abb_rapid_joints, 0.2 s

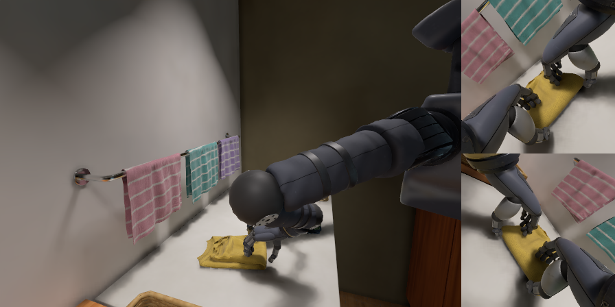R joints 67 -8 -100 64 71 -25 -2, 475 268 37, 8 20 -98, 20 96 21, 51, tips 14 14 124, 21 80 125, 4 80 125, -13 81 121, -27 82 110. L joints 51 71 -100 131 -3 -84 118, 396 337 37, 19 11 -98, -82 -53 -22, 51, tips 15 -14 124, 21 -80 125, 4 -80 126, -13 -81 121, -28 -83 109. Torso joints 707. Base. Camera -143 765 492, 84 -51 -18, -52 -85 -3
T_ROB_R: MoveAbsJ [66.6,-8.2,-100.2,63.7,70.6,-25.0,-1.5], vmax, fine, tool0;
T_ROB_R: g_MoveTo 51.3;
T_ROB_R: Set_thumb [14.4,13.6,124.3];
T_ROB_R: Set_index [21.3,79.7,125.2];
T_ROB_R: Set_middle [3.7,80.0,125.4];
T_ROB_R: Set_ring [-12.7,80.7,121.4];
T_ROB_R: Set_little [-27.4,82.4,109.6];
T_ROB_L: MoveAbsJ [50.6,71.1,-100.5,131.5,-2.6,-84.2,117.9], vmax, fine, tool0;
T_ROB_L: g_MoveTo 51.3;
T_ROB_L: Set_thumb [14.8,-13.5,124.1];
T_ROB_L: Set_index [21.0,-79.9,125.2];
T_ROB_L: Set_middle [4.0,-79.9,125.5];
T_ROB_L: Set_ring [-12.6,-80.5,121.4];
T_ROB_L: Set_little [-27.5,-82.8,109.3];
Set_torso [706.8];
Set_base [0.0,0.0,0.0];

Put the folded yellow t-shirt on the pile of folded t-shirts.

T_ROB_R: MoveAbsJ [63.8,-8.8,-98.1,61.1,70.8,-25.4,-5.9], vmax, fine, tool0;
T_ROB_R: g_MoveTo 51.5;
T_ROB_R: Set_thumb [14.6,14.2,124.3];
T_ROB_R: Set_index [21.3,79.4,125.2];
T_ROB_R: Set_middle [3.8,79.7,125.4];
T_ROB_R: Set_ring [-12.6,80.8,121.5];
T_ROB_R: Set_little [-27.6,81.8,109.6];
T_ROB_L: MoveAbsJ [49.4,70.0,-101.1,129.4,-3.9,-83.5,119.1], vmax, fine, tool0;
T_ROB_L: g_MoveTo 51.7;
T_ROB_L: Set_thumb [14.9,-14.1,124.1];
T_ROB_L: Set_index [21.0,-79.5,125.2];
T_ROB_L: Set_middle [4.1,-79.5,125.5];
T_ROB_L: Set_ring [-12.6,-80.7,121.4];
T_ROB_L: Set_little [-27.5,-82.9,109.3];
Set_torso [707.8];
